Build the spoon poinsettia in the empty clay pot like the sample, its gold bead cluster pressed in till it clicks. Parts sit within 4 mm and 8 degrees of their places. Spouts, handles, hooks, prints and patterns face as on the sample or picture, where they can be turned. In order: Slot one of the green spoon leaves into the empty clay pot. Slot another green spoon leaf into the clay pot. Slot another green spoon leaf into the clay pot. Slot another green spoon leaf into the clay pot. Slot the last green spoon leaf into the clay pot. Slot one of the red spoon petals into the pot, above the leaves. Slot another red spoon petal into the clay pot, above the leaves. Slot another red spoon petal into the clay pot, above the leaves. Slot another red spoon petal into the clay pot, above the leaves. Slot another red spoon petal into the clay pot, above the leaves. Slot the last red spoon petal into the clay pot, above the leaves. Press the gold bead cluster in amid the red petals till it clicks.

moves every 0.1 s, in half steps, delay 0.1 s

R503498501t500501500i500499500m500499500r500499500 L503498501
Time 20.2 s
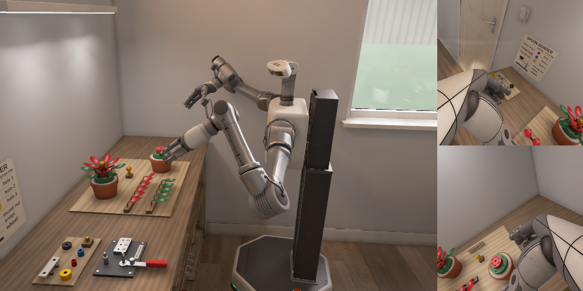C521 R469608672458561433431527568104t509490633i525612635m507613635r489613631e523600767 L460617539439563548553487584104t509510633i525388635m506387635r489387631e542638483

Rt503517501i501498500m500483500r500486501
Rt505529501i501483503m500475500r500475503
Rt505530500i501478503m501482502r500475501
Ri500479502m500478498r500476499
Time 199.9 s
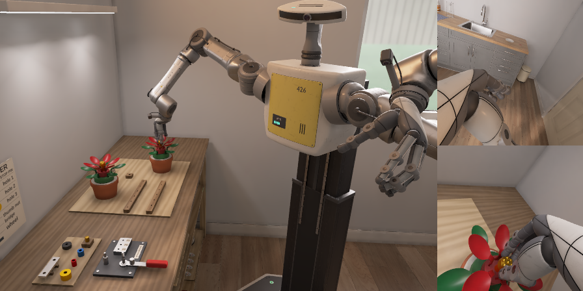C521 R427653654503600497458504590015t516534636i526566636m506565637r491528597e483532655 L562560386423563489475487596104t509510633i525388635m506387635r489387631e659581407

R502502499
R502506499
R503508501
R503512501
R501516502t502509498i498498499r500500493
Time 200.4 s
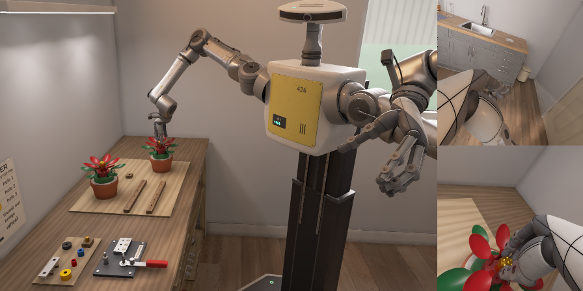C521 R427653654503600497458504590015t516534636i526566636m506565637r491528597e482532655 L563560385423563489475487596104t509510633i525388635m506387635r489387631e659581407

R501518502t503515495i498496498
R501518502t504521493i497495498r500501493
Rt506529489i498493498r500501494
Rt507536486i498491498r499502494
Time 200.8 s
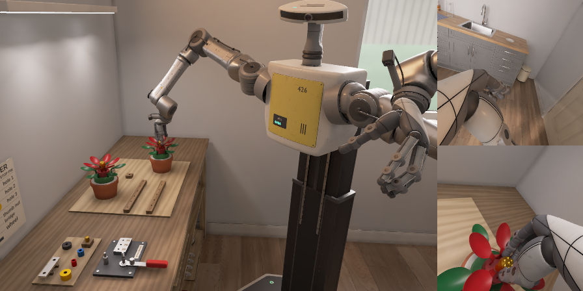C521 R428654654503600498458503591016t515532636i525566635m506563636r491528590e481532654 L563560385423563489475487596104t509510633i525388635m506387635r489387631e659581407

Rt508540482i499488497r499502494
hold
R501508502
R499502503
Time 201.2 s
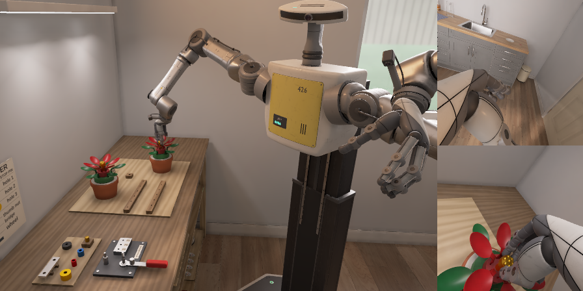C521 R428654654503600498457503590015t516536635i525568636m506566637r490530582e481533654 L563560385423563489475487596104t509510633i525388635m506387635r489387631e659581407

R499496503
R499490503
R501490502
hold
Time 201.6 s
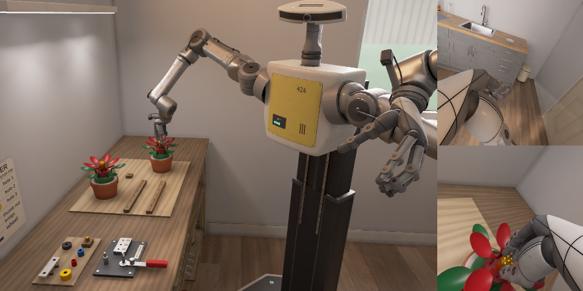C521 R428654654503600498458503590015t516536635i525569637m506566637r490531581e482532655 L562560386423563489475487596104t509510633i525388635m506387635r489387631e659581407

hold
hold
Rt498486499i500505500m500509500r500503494
Rt496476498i500507500m500513500
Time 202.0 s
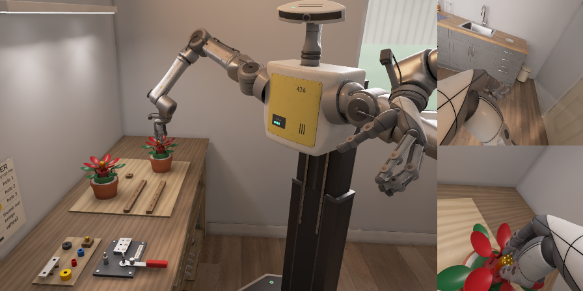C521 R427654654503600498458503590015t516537635i525570637m506567638r490531581e482532655 L562560386423563489475487596104t509510633i525388635m506387635r489387631e659581407

Rt497479497i500509500m500513499r500503494
Rt498486498i500503500m500505500r500502496
Rt501504501i500499499m500498499
Rt501510502m500496499
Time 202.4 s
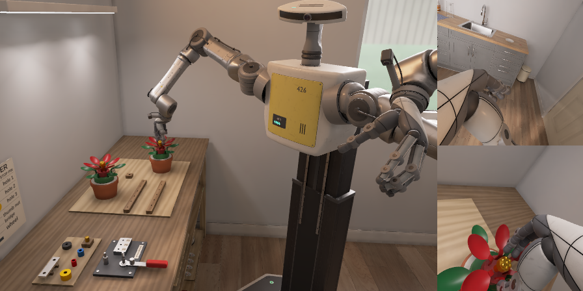C521 R427653654503600497457504590047t513515632i525577637m506579637r490535573e482532655 L562560386423563489475487596104t509510633i525388635m506387635r489387631e659581407

Rt502511502
Rt501507500m500498499
hold
Rt500502500
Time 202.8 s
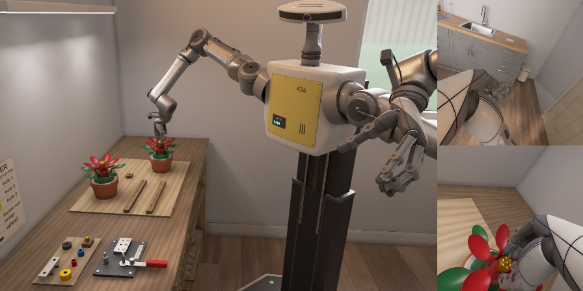C521 R427653654503600497458504590032t515527634i525575636m506575636r490535572e482532655 L562560386423563489475487596104t509510633i525388635m506387635r489387631e659581407

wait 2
R503480501i499500499
R503458501
R504436500
R507420497e563480528
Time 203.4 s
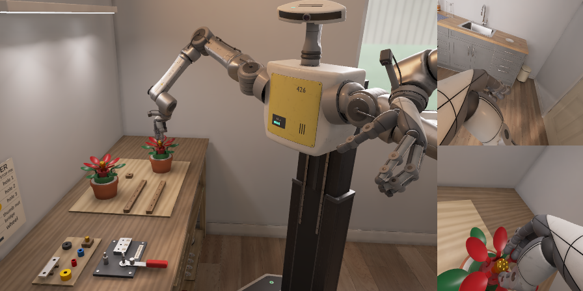C521 R427649654503600497458504590031t515528634i525575635m506575635r490535572e486530656 L562560386423563489475487596104t509510633i525388635m506387635r489387631e659581407

R517408489
R527404482
R538412478
R541426475
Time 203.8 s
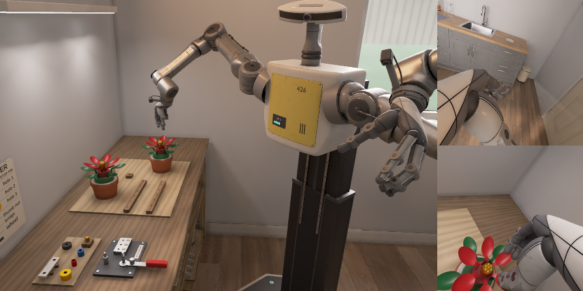C521 R430630652503600498458504590031t515528634i524575635m506575635r490535572e501525662 L562560386423563489475487596104t509510633i525388635m506387635r489387631e659581407

R534448478
R524468484e529498508
R512484493
hold
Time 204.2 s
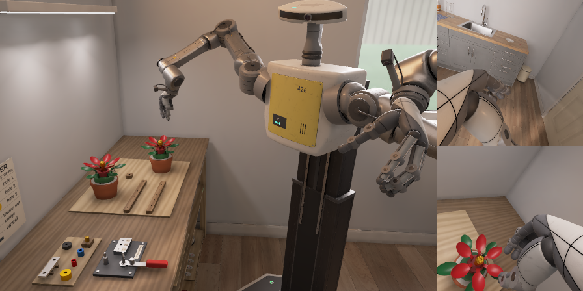C521 R437618648503600498458503590031t515528634i524575635m506575635r490535572e511522664 L563560385423563489475487596104t509510633i525388635m506387635r489387631e659581407

hold
hold
hold
hold
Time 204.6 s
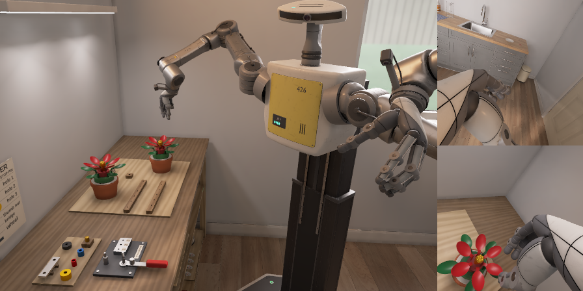C521 R438618647503600497458504590031t515528634i524575635m506575635r490535572e511523664 L562560386423563489475487596104t509510633i525388635m506387635r489387631e659581407

hold
hold
hold
hold
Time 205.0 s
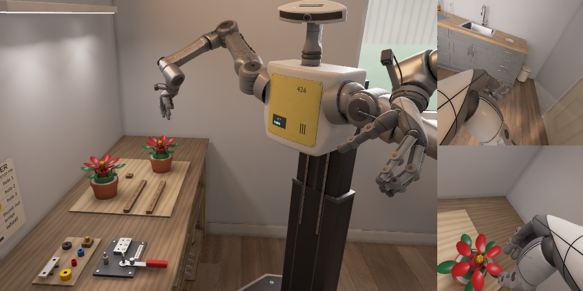C521 R438618647503600497458504590031t515528634i524575635m506575635r490535572e511523664 L562560386423563489475487596104t509510633i525388635m506387635r489387631e659581407

hold
hold
hold
hold
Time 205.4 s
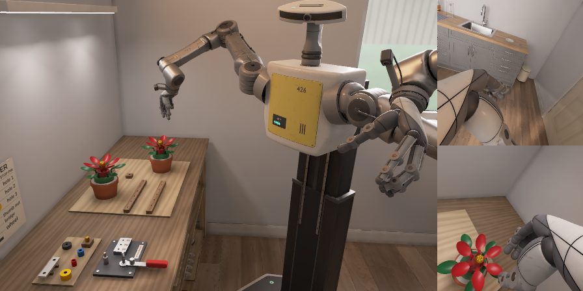C521 R438618647503600497458504590031t515528634i524575635m506575635r490535572e511523664 L562560386423563489475487596104t509510633i525388635m506387635r489387631e659581407

done
